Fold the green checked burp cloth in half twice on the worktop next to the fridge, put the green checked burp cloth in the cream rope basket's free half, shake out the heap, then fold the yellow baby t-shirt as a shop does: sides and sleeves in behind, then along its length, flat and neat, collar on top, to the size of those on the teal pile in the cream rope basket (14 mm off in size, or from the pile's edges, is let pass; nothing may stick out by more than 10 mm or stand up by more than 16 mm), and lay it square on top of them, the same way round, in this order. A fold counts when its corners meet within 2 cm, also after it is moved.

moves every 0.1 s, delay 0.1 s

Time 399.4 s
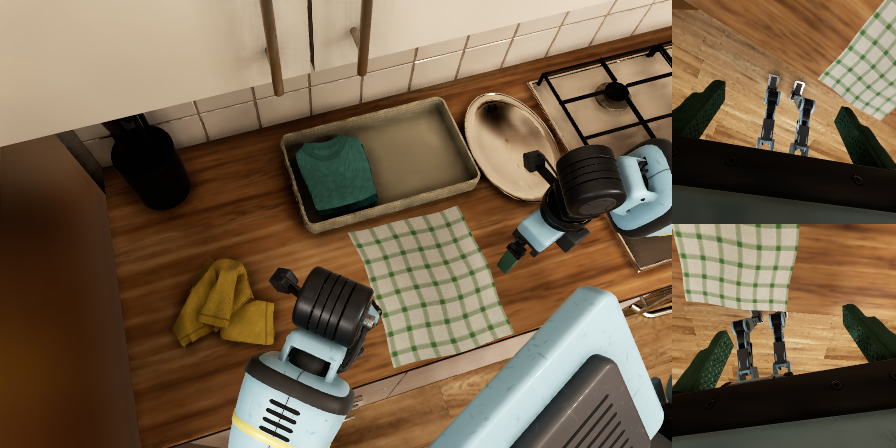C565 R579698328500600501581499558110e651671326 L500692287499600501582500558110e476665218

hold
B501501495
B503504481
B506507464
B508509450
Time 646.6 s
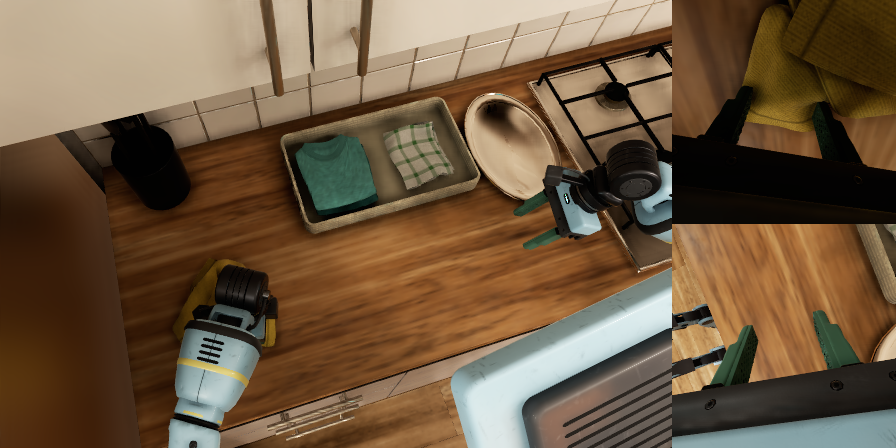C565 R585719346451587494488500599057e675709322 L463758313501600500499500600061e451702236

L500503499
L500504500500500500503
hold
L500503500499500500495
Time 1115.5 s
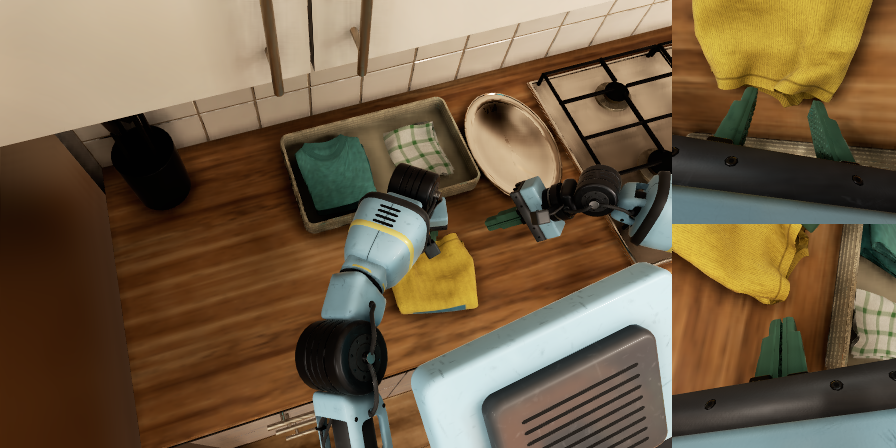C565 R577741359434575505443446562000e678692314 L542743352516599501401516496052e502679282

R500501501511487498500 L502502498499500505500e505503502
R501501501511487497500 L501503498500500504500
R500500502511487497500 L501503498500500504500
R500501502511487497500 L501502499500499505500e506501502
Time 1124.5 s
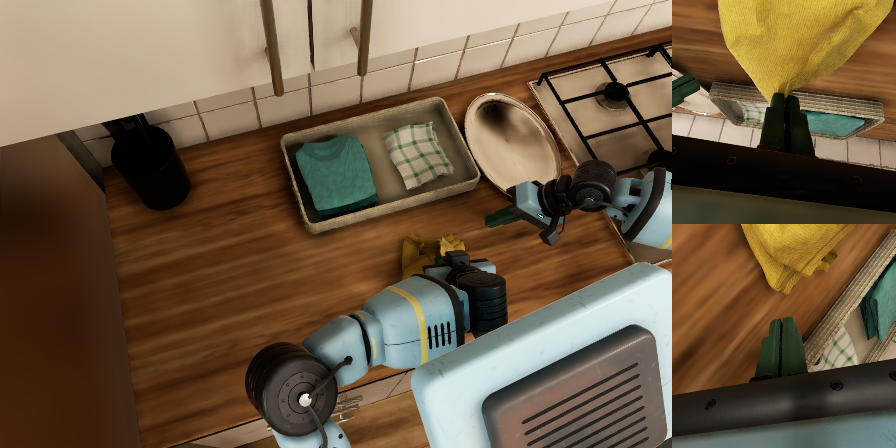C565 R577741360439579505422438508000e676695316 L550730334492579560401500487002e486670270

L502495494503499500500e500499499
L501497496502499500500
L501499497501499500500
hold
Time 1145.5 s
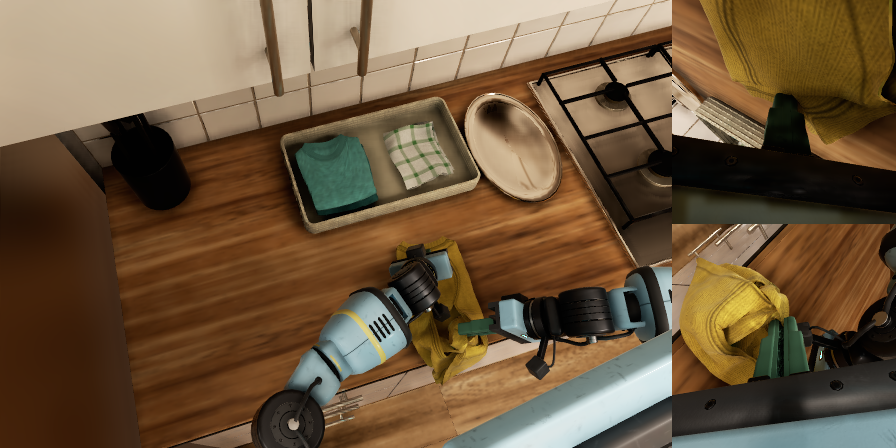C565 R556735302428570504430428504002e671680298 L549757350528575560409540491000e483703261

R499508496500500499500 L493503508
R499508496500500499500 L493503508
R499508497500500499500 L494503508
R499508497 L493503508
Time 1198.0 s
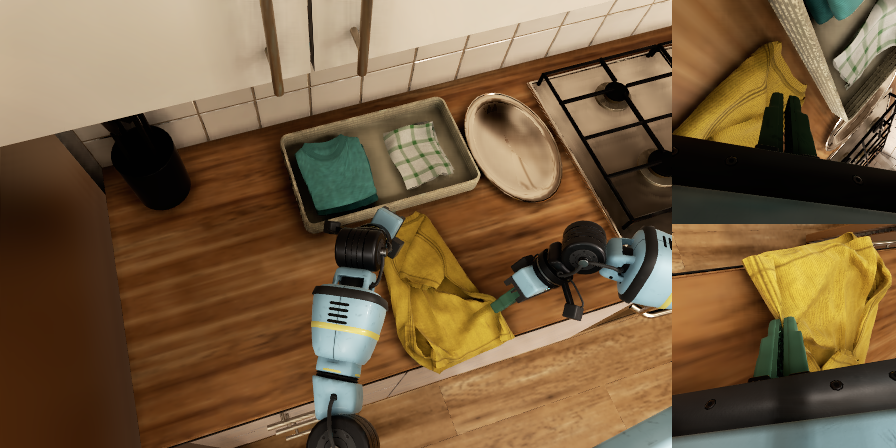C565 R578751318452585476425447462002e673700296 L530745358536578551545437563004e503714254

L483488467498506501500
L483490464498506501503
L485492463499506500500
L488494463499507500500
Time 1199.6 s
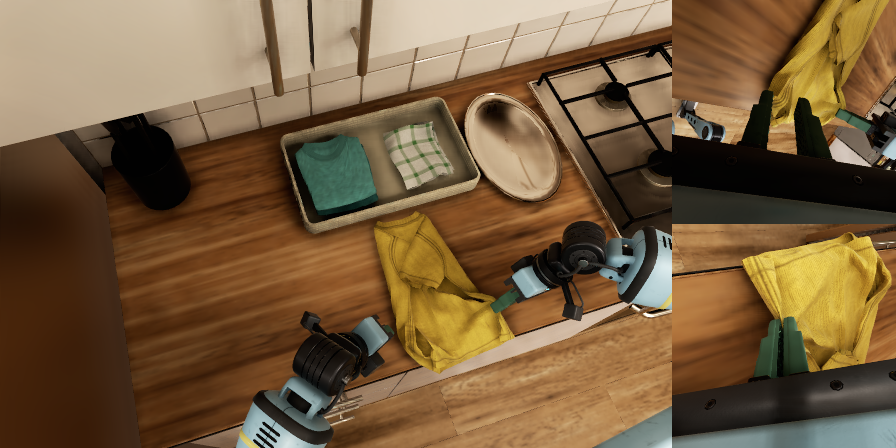C565 R578751318452585476425447462002e673700296 L523739301548579537563439548023e464718215

L502501493500501500500
hold
hold
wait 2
R500500500500500500510 L501501498501500499500
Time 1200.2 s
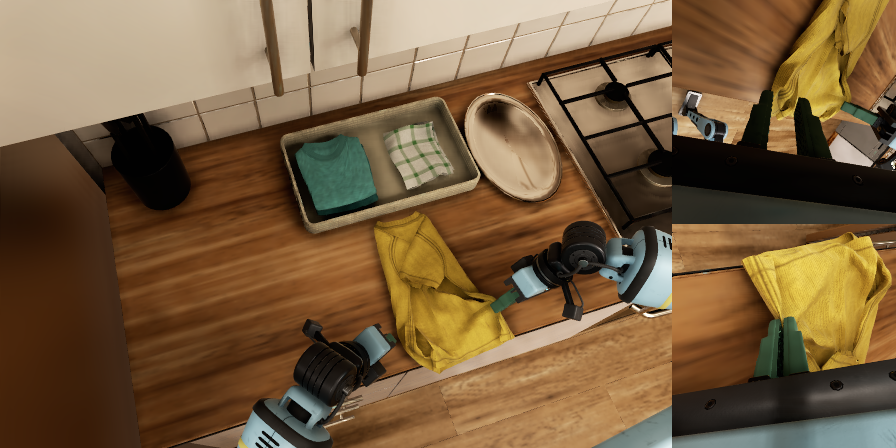C565 R578751318453585476425447462002e673700296 L524739299549579537563439547023e462718213

R500500500500500500516 L502502496501499498500
R501501500 L502502494502498498500
R502502500500500500508 L502502493502497498500
R502503500 L502502492502497497500
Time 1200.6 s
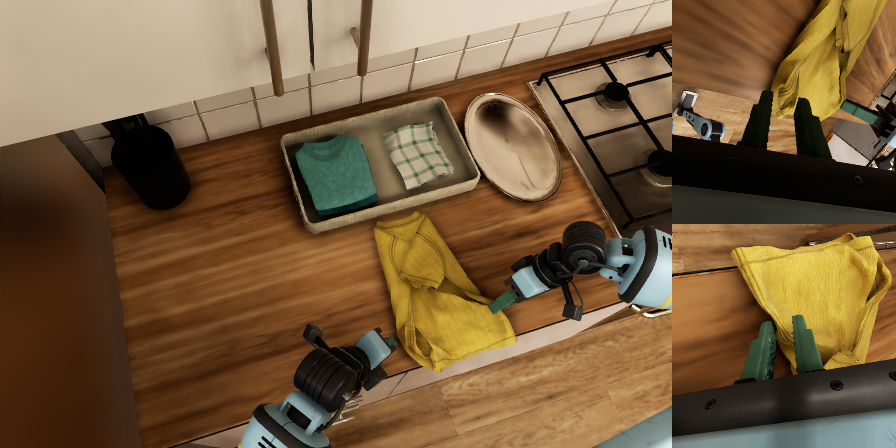C565 R578751318453585476425447462018e673700296 L524740297550577539561437547023e461719210

R502502501 L503503492502497497500
R503502501 L502503492503497497500
R503501501 L502503492503497497503
R503495501 L502503492502497498500
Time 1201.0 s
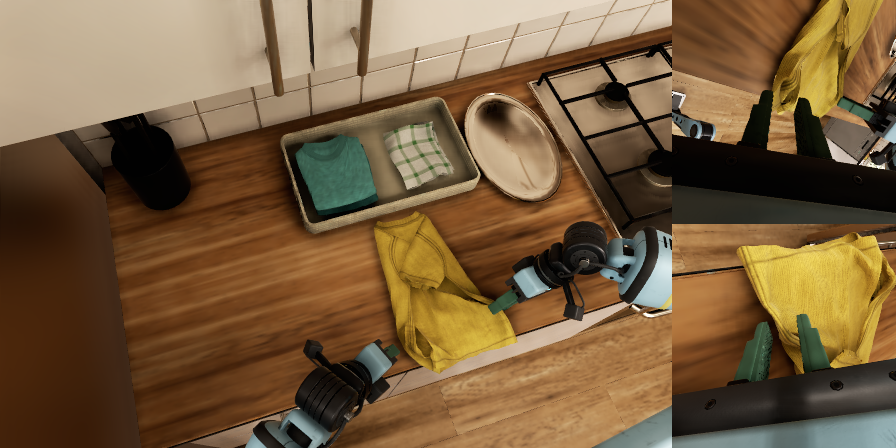C565 R580752318453585476425447462026e674701296 L525741294551574544556432548023e459720205

R504487501500500500503 L503503492502497498500
R504482501 L503503492503497497500
R503481500500501499500 L502502492503497497500
R498484498501503498500e499485497 L502502492502497497500
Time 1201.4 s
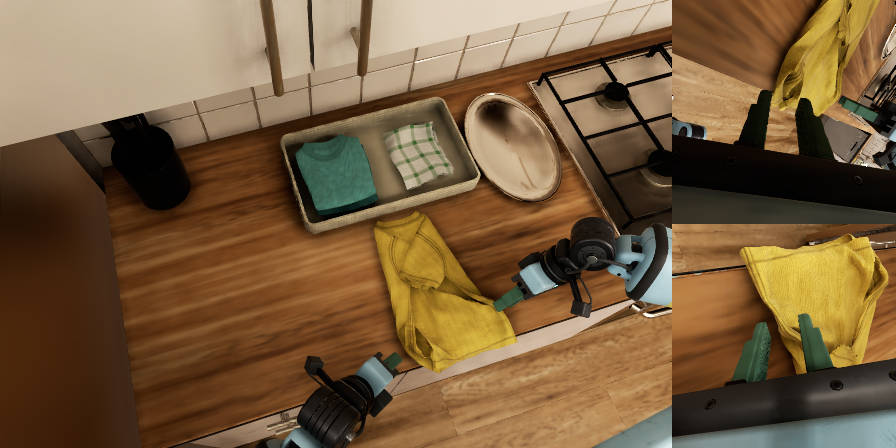C565 R581748319452585476425447462029e675699295 L526742290552570549551429547026e458721199

R492487494501504497500 L502503493502497497500
R486490489501505496500 L503502493502498497500
R481491486501505496504 L502502494502498498500
R478492483502505496500 L501502495502498499500
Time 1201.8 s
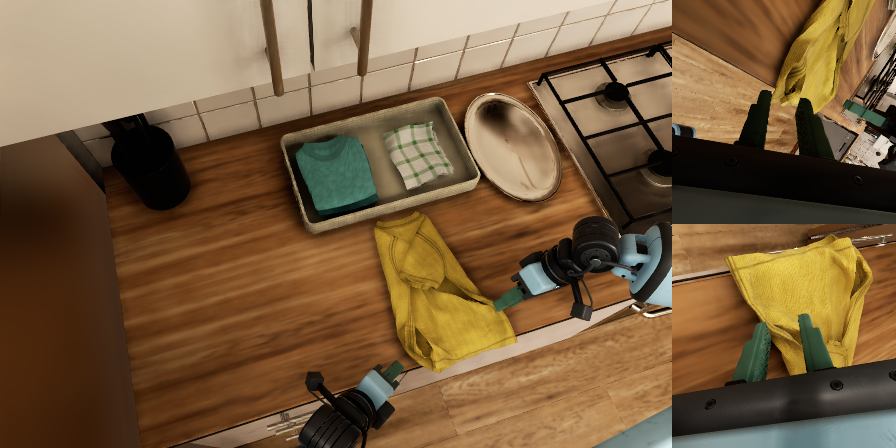C565 R579742317454586479421450465029e673692294 L527743287553566553547425547026e457721194

R477494482502505497500 L501501497501499499500
R478497483501504497500
R479499486501504496500 L500500500
R480501488501505496500
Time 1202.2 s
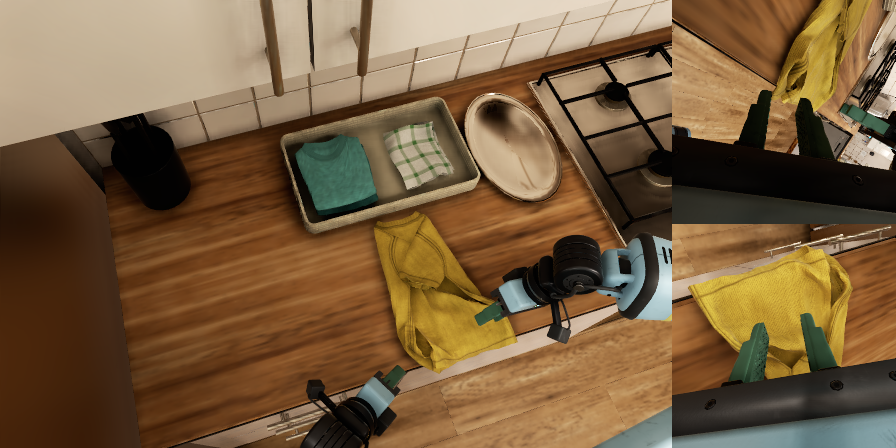C565 R568739309458590485415456470033e665687294 L528744285553564556544423547026e456722191

R481503488501504497500
R481506488501504497503
R481508489501504496500
R482508490501503496500e477492495
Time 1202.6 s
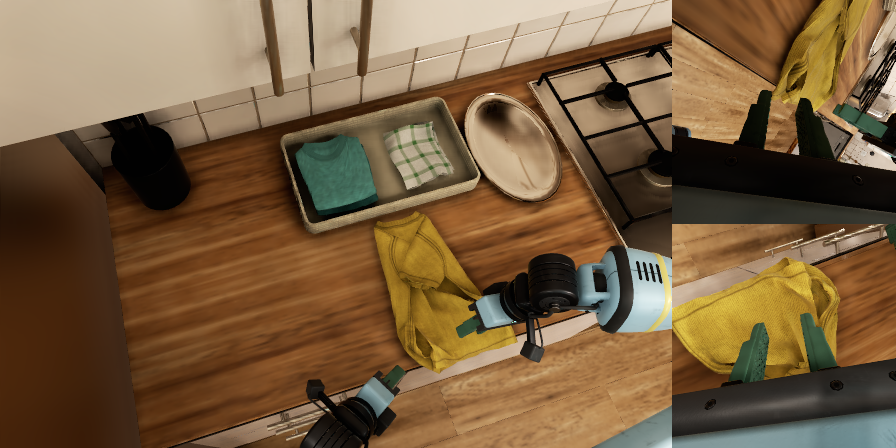C565 R560741303463592489411461476036e656683293 L528744285553564556544423546026e456721191

R485508492501503497500e481493495
R489506494501502498500e486497497
R493506496501502499500
R496503497
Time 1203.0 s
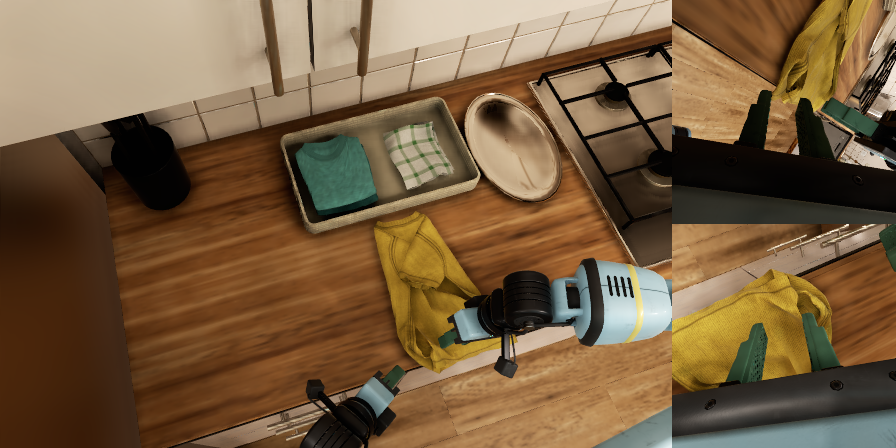C565 R553744299467594492408466479036e647681291 L528744285553564556544423547026e456721191

hold
hold
hold
R499502499500500498500
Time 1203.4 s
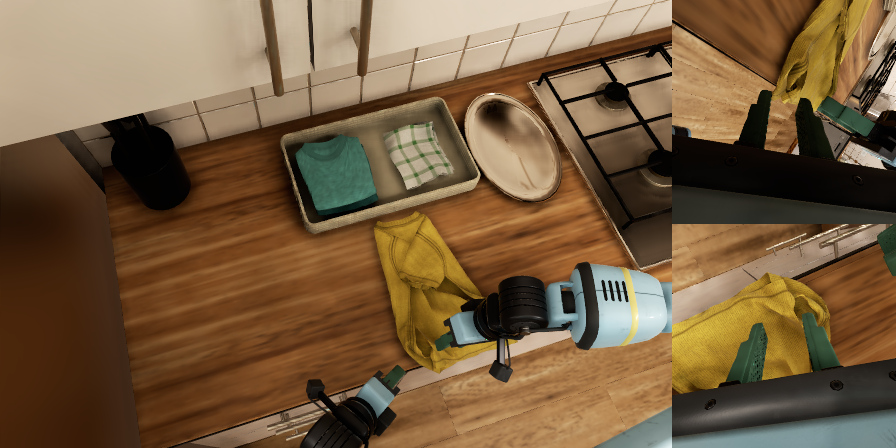C565 R552745299467594493408466480036e646681291 L528744285553564556544423546026e456721191

R498505498501500495500
R496508497501499493500
R496510497502499492497
R497512496502500492500
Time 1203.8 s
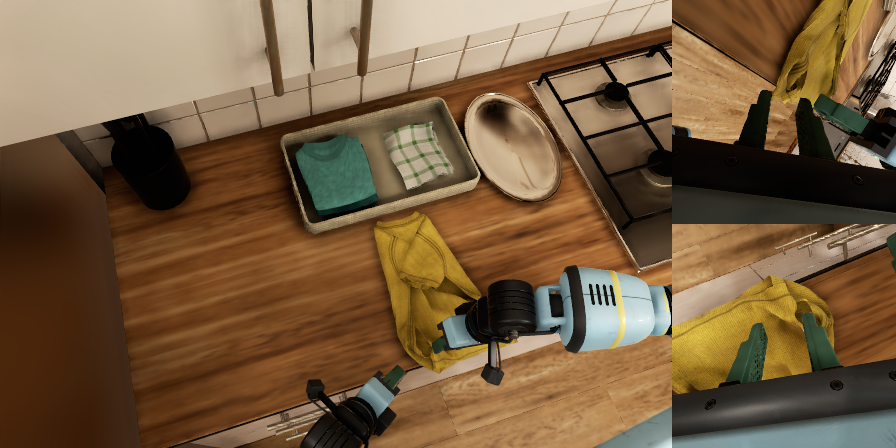C565 R551747298474596494406474479036e642681290 L528744285553564556544423547026e456721191

R498512497502500492500
R499512499
R499512500500500498500
R499510500
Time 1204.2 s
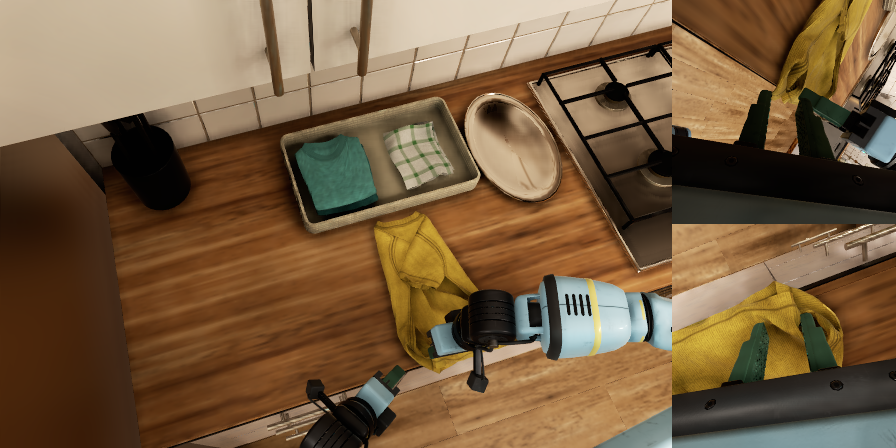C565 R550753297483598496404483478033e635682288 L528744285553564556544423546026e456721191

R498509499
R499507499
R500505500
hold
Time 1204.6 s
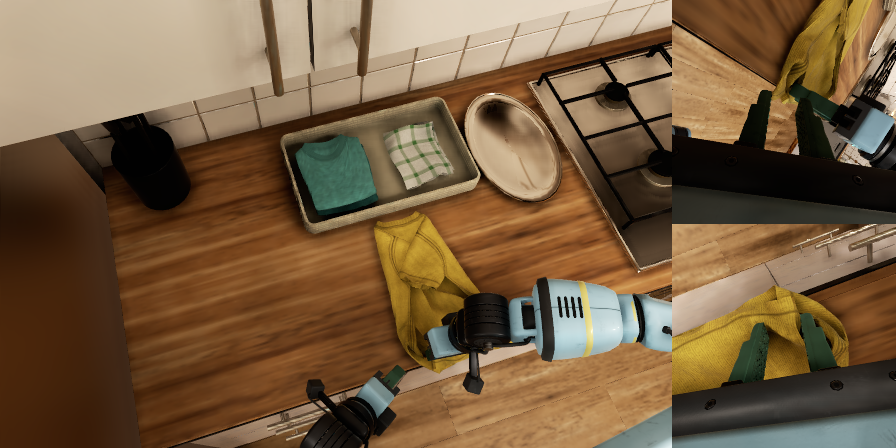C565 R550756296484599496404483478033e633684288 L528744285553564556544423546026e456721191

R500501500
R500500500500500500492
hold
R500500500
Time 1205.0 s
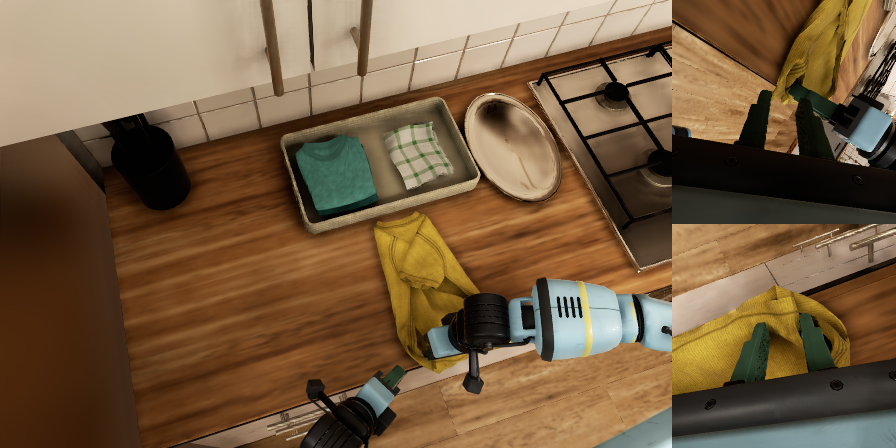C565 R550757296484599496404483478025e633684289 L528744285553564556544423546026e456721191

hold
R500500500500500500492
hold
hold
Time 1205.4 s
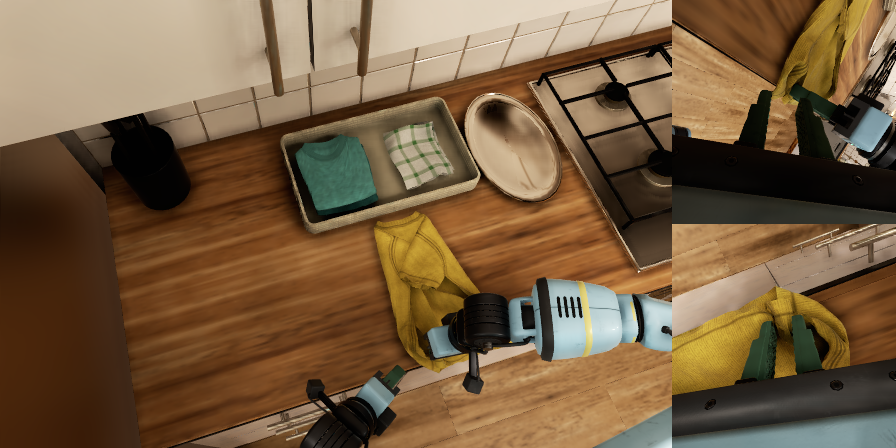C565 R550757296484599496404483478017e633684289 L528744285553564556544423546026e456721191

hold
R500500500500500500492
hold
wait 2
R500500500500500500497
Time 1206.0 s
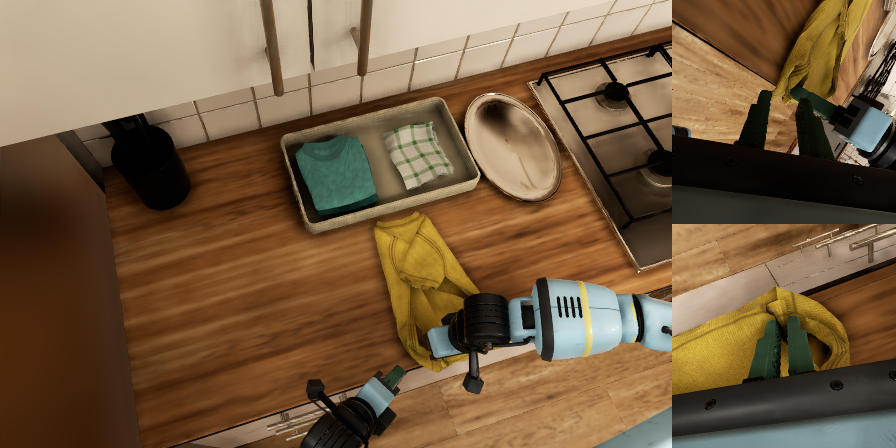C565 R550757296484599496404483478009e633684289 L528744285553564556544423546026e456721191

hold
R500500500500500500497
hold
hold
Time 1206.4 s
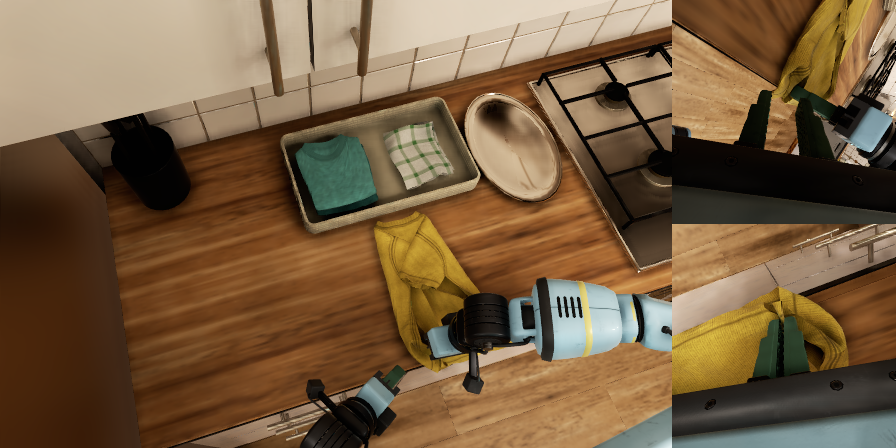C565 R550757296484599496404483478003e633684289 L528744285553564556544423546026e456721191

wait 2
R501498500
R502494501
R503491501
R504490501
R505490501500500501500
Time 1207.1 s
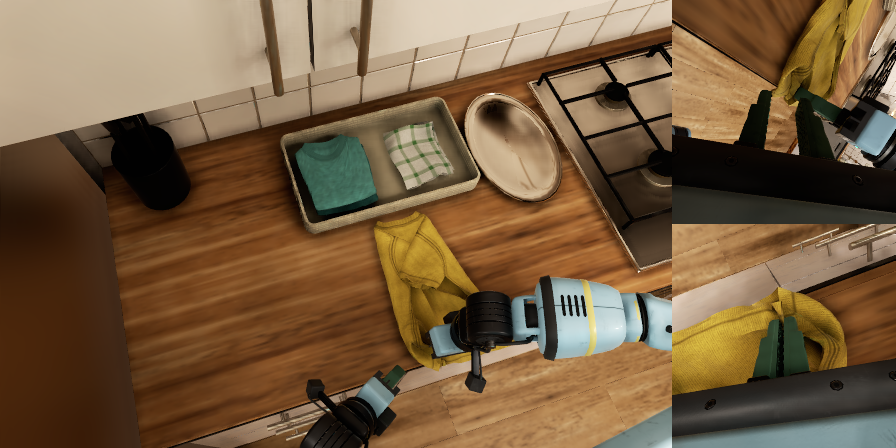C565 R550755297484599496404483478003e634683288 L528744285553564556544423546026e456721191

R505490501500500502500
R505490502499500504500
R505491503498500506500
R506492503498500507500
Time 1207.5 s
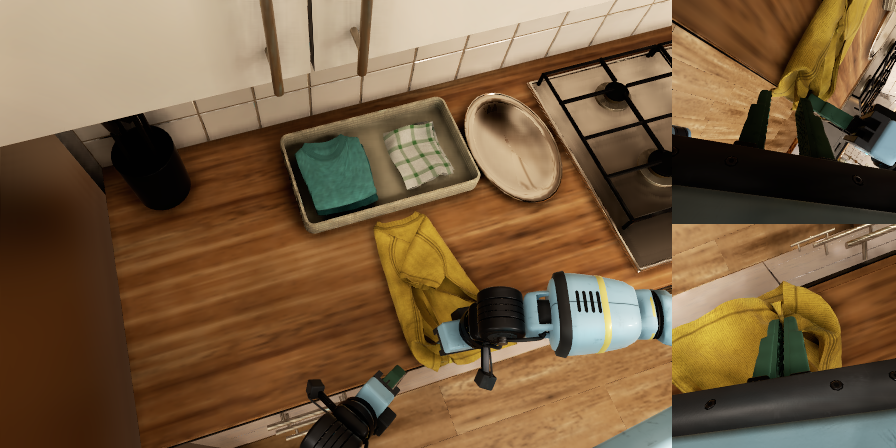C565 R553750297480598495404480478003e639681289 L528744285553564556544423546026e456721191

R507492503499500507500
R507492504499500507500
R507492504498500507500
R507494504498500507500
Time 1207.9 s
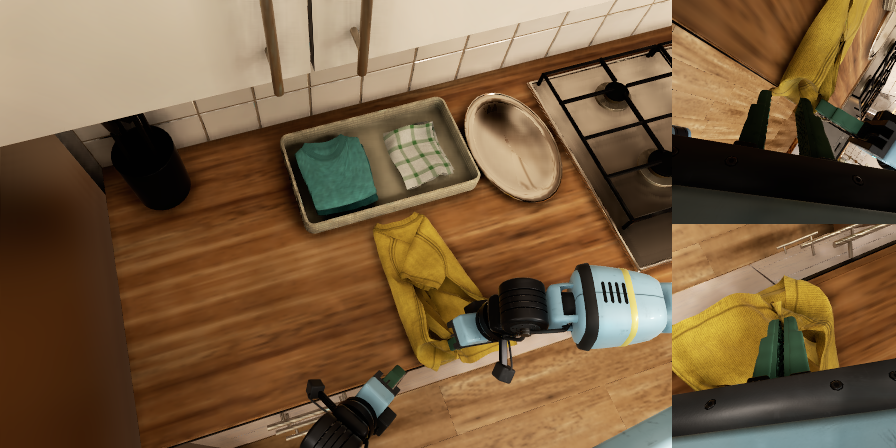C565 R556746299470595493407469479003e647681291 L528744285553564556544423546026e456721191

R507495504498500506500
R505497503499500504500
R503498502499500503500
R502499501
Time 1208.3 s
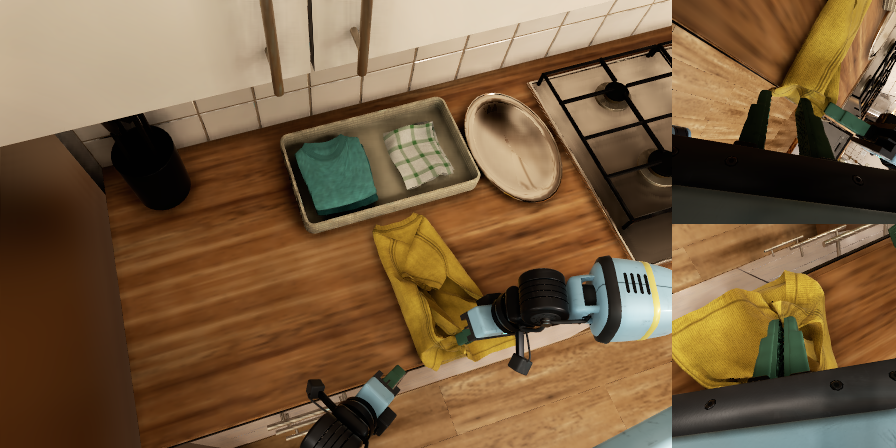C565 R558744301462592491410461480003e655683292 L528744285553564556544423546026e456721191

hold
hold
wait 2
R500500501
R499500503 L500500503 B498500500
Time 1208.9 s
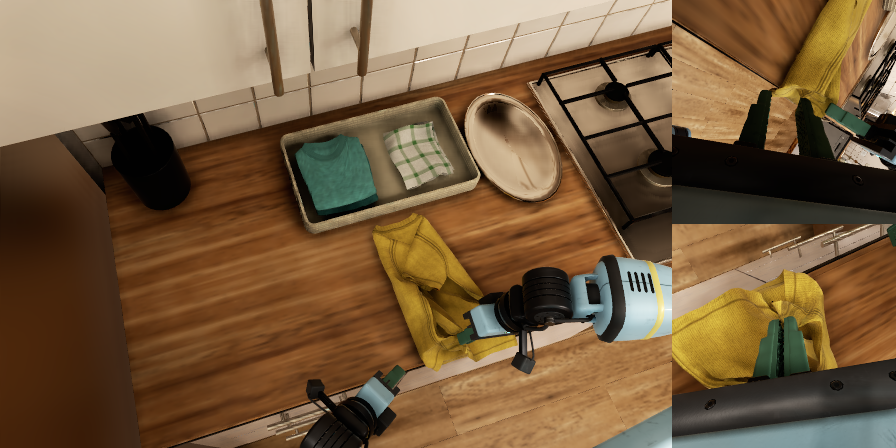C565 R559744301461592490411460480003e656683292 L528744285553564556544423546026e456721191

R498500505 L499500506 B495500500
R498500507 L498500507 B492501500
R498500509 L497500508 B489501500
R497500511 L497500511 B487501500
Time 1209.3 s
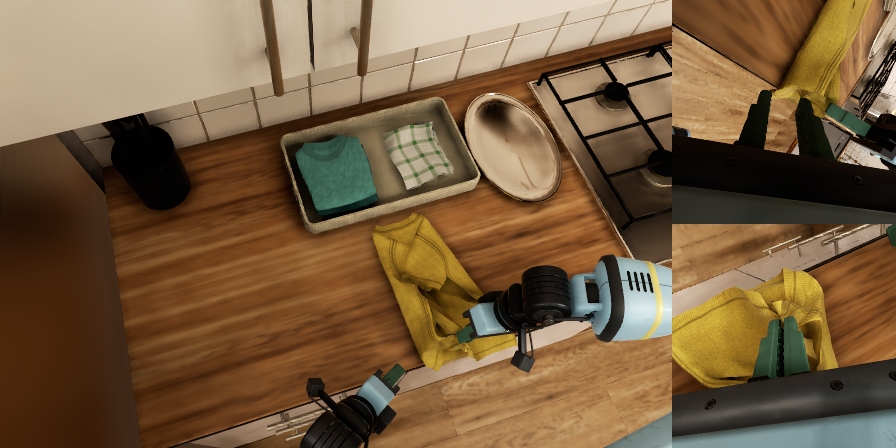C565 R559744301461592490411460480003e656684291 L528744286553564556544423547026e457722191

R497499512 L497500513 B486500500
R497499514 L497500513 B486500500
R497500514 L497499513 B486501500
R497501513 L497499514 B486501500
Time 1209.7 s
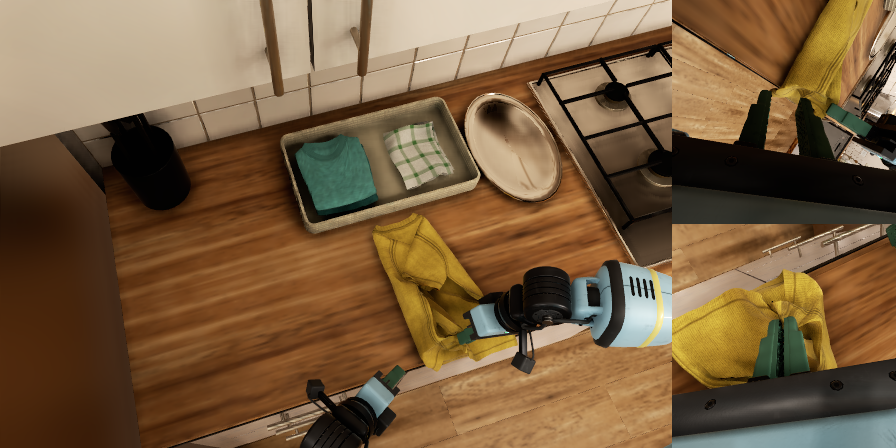C565 R559744301461592490411460480003e655686286 L528744285553564555544423547026e460723189

R496500513 L496500513 B486501500
R498500512 L497500511 B488501500
R499500510 L498500510 B490500500
R498501508 L498501509 B492500500
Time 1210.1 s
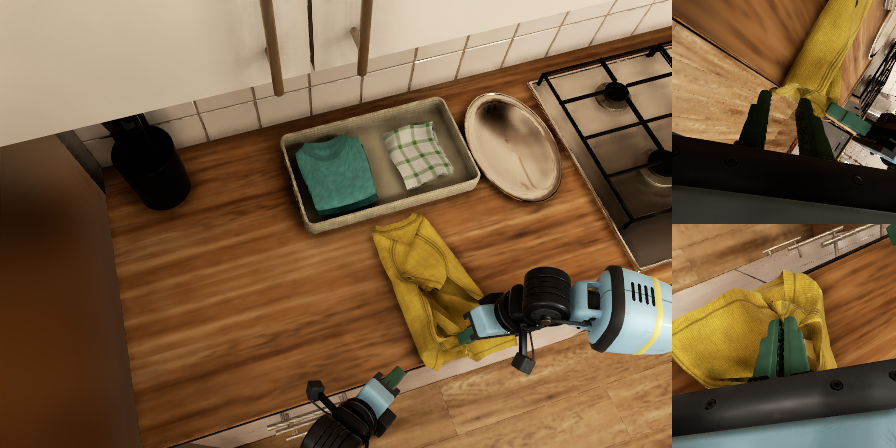C565 R559744300461592490411460480003e653688280 L528744285553564556544423546026e462724188

R498500505 L499500506 B494500500
R499500503
hold
L500501501
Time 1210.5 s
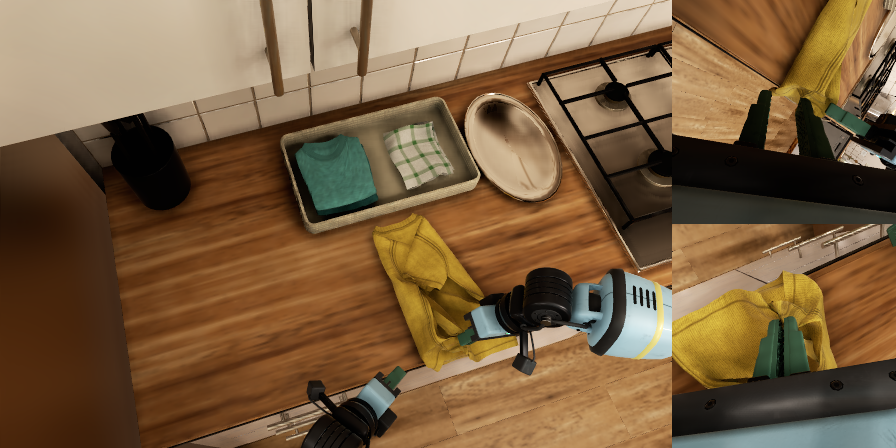C565 R559744300461592490411460480003e653689278 L528744285553564556544423546026e464724187

R500500501
hold
hold
hold
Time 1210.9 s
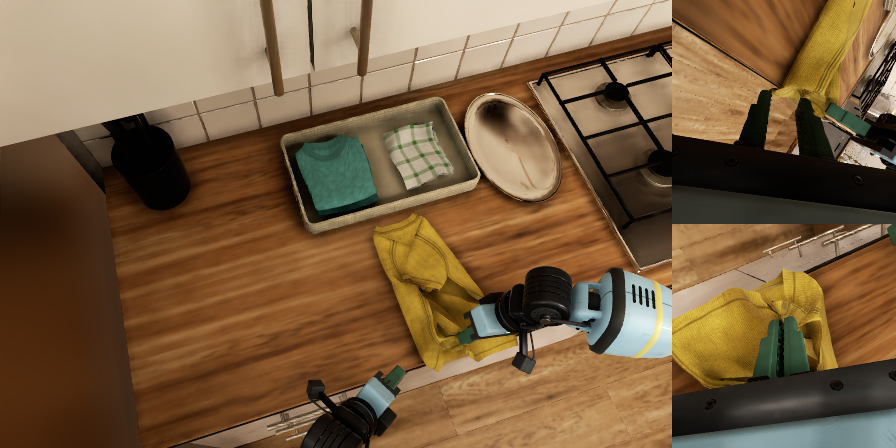C565 R559744301461592490411460480003e653689278 L528744285553564556544423546026e463724187

hold
L503501500501498499500
L507502500502495499503
L510503500503492498500
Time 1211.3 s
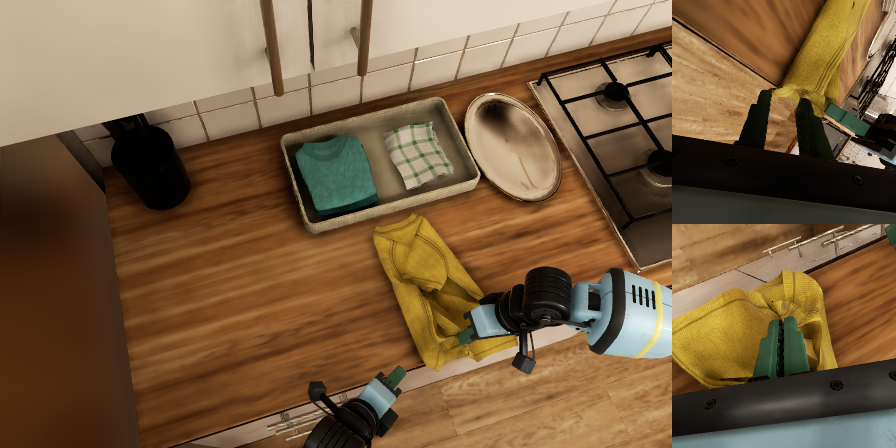C565 R559744301461592490411460480003e653689278 L529744285552563557543422547026e463724187

L512503501505491498500
L513504501505491498500
L514504500505491497500
L514503500505490497500
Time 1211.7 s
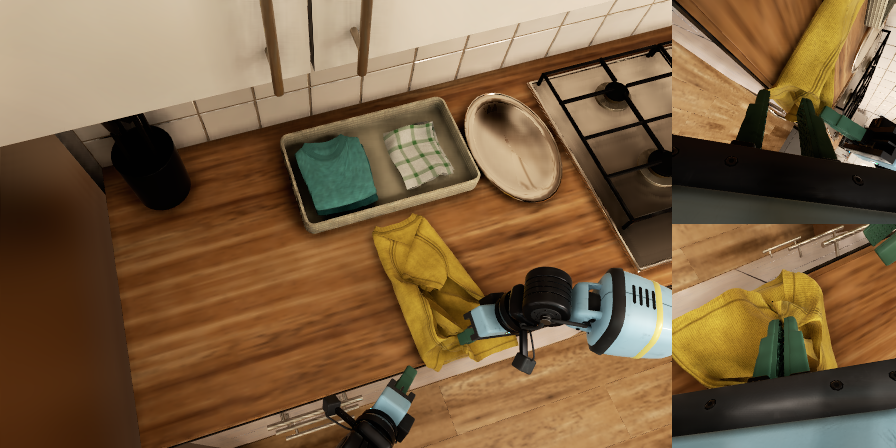C565 R559744301461592490411460480003e653689278 L534746286546557568534418547029e464726187

L514503500505490497503
L514503500505490497500
L513504500505490498503
L513503501505490498500
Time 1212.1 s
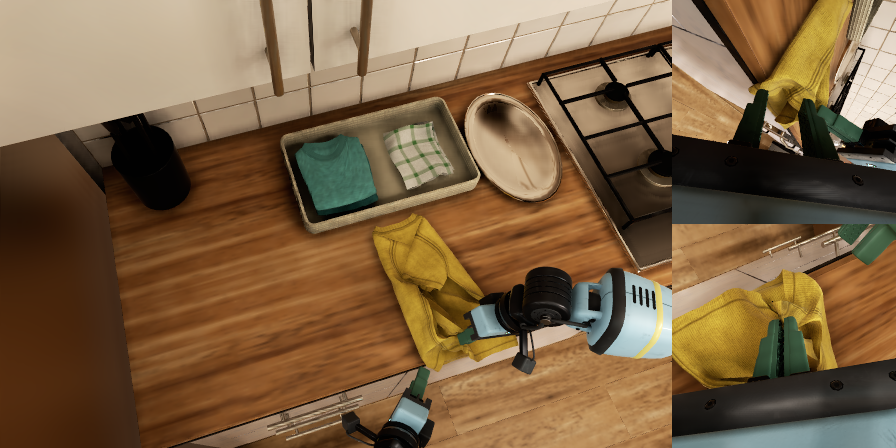C565 R559744301461592490411460480003e653689278 L541747285537550578523413544033e465731188

L512503501505491497500
L512503500504492497500
L510502499504492498500
L507501500503494499500
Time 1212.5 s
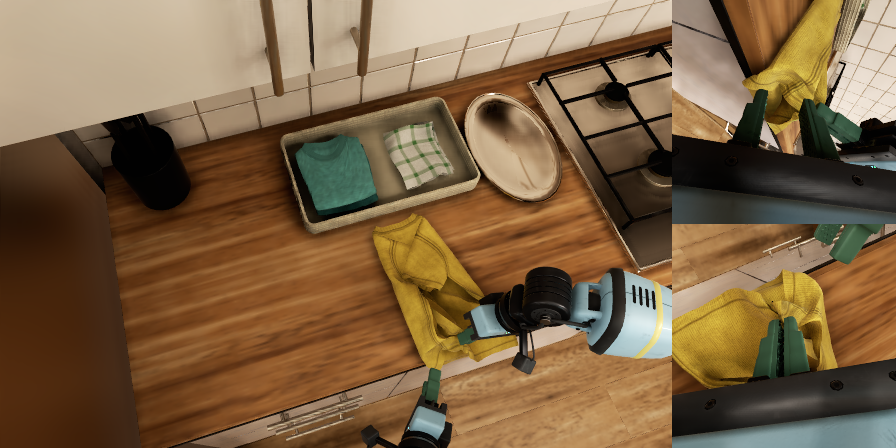C565 R559744301461592490411460480003e653689278 L546748285528543586514410541032e469739192

L505501500502496499500
hold
hold
hold
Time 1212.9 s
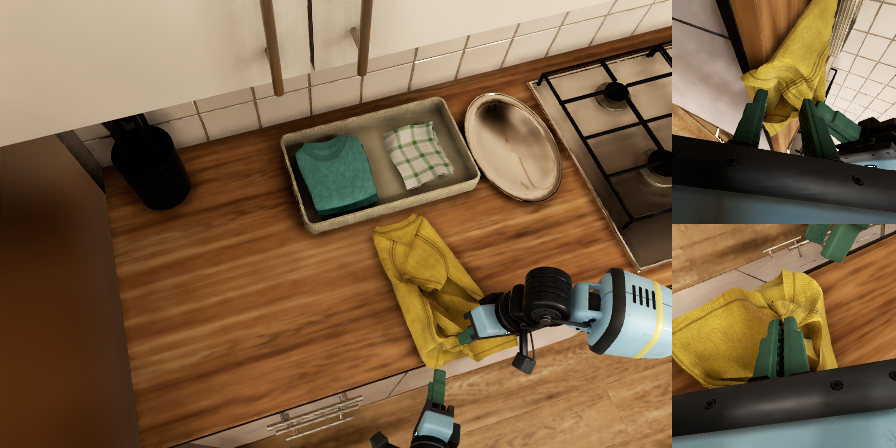C565 R559744301461592490411460480003e653689278 L548749285524541588511409539032e472744195

R500499500500500501500 L501500501500499498500
R500498500499499502500 L502500501499497496500
R501498499499498503500 L503501502499496493500
R501498499499498504500 L503501502499496491500e503504502
R500497499499498505500 L503500502498496491500
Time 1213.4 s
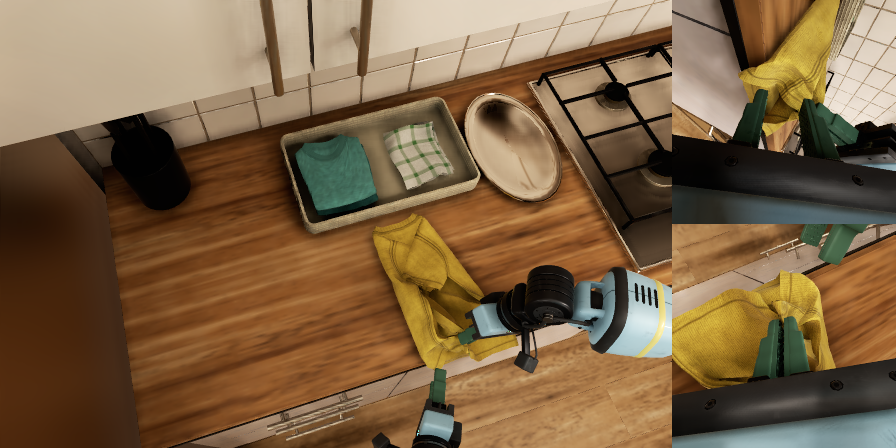C565 R559743301459590489412457479003e654690278 L549749286524540589504409540033e473745195

R500497499499498505500 L503499503498495491500
R501497499499498504500 L504500503498495491500
R501496499499498504500 L503501502499495491500
R500496499499498504500 L503501502499495491500
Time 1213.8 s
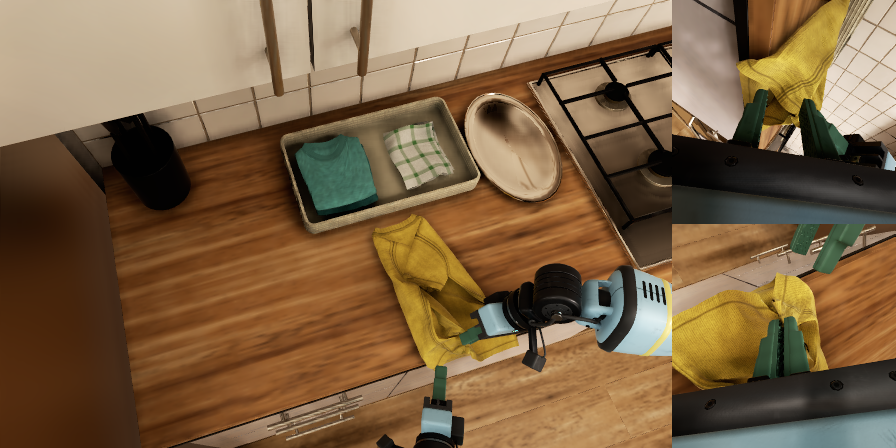C565 R559742300453587487416451477003e657691279 L550749287523539589488410543032e475748197

R500497499499498504500 L504500502498495491500
R500497499499498505500 L503500502498495490500
R501497499499498505500 L503500503499496491497
R501497499499498504500 L503500502499496492500
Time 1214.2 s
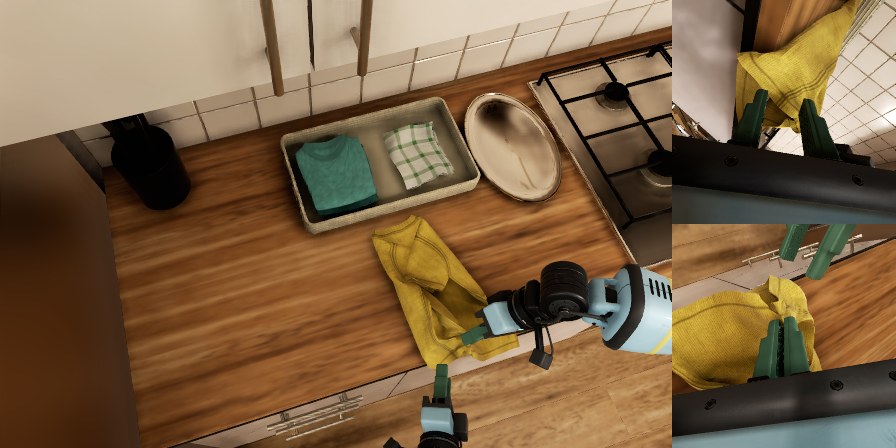C565 R559740300448584484420446475003e660693280 L551749288522538590472414543033e478752198

R500497499499498503500 L502500502499496493500
R500498499499499502500 L502500501499497495500
L501500501499498496500
R500500500500500501500
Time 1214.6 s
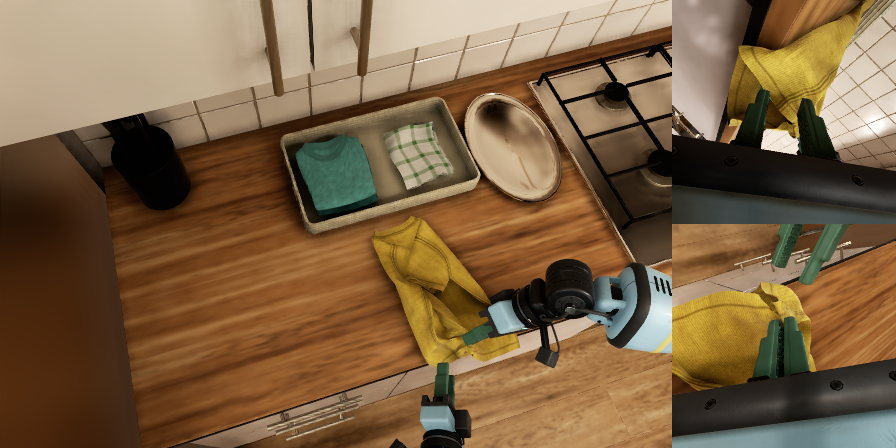C565 R560739299445581481423442474003e662695280 L552749289521538590461419543030e480755199

hold
hold
hold
L503501501499500499500
L507501502498500498504
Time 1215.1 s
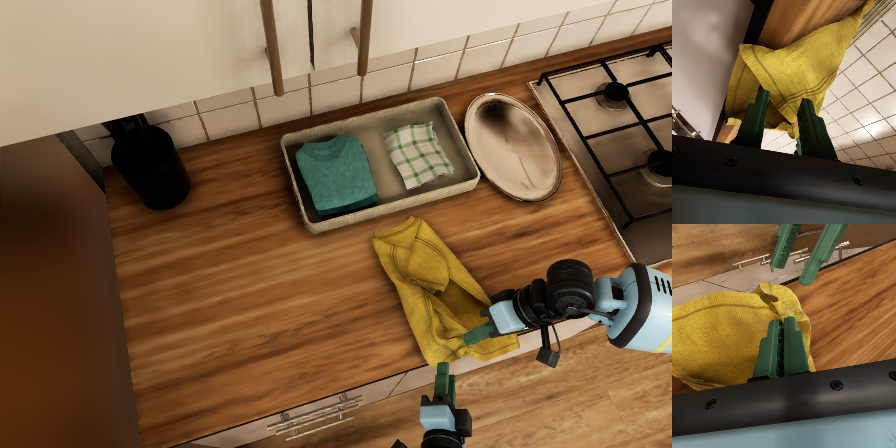C565 R560739299444581481423441474003e662695280 L553749289521538590459420543030e480755199

L509501504497501497500
L510501506496501496500
L509502506496501496500
L507502506497501496500
